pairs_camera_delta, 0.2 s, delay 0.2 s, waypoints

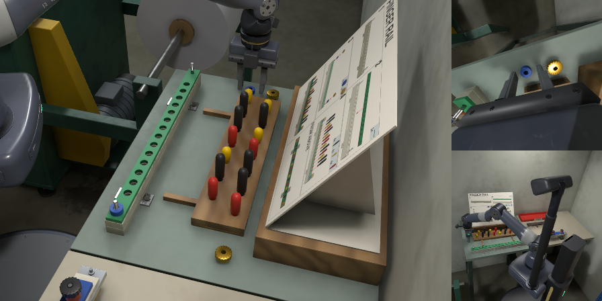R 62 -158 1254, -4 74 67, 97 19 -16, 42. Base. Camera 745, 4 -74 -67

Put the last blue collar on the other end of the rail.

position x=-1 y=+5 z=+5 rotation rx=+0.0 ry=+0.2 rz=-0.2 | base forward=+0 left=+0 turn_left=+0.0
